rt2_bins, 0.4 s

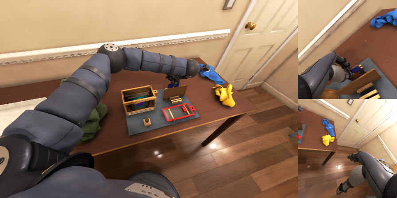R 386 -486 381, 0 0 -100, 100 0 0, 96, tips 15 -12 123, 21 106 124, 4 106 125, -13 107 122, -28 104 102. L 659 65 112, 8 6 -99, -81 -57 -10, 3, tips 15 -38 125, 24 -56 126, 6 -57 125, -10 -40 66, -21 -39 59. Base. Head 21 49. Camera 123 27 558, 61 23 -76, 35 -93 0

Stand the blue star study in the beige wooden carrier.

0 128 128 128 128 128 128 0 128 128 128 128 128 128 128 128 128 128 128 128 128 128 128 128 129 127 128 128 128 255 129 123 125 128 131 127 128 130 127 128 128 128 128 128 128 128 128 128 128 128
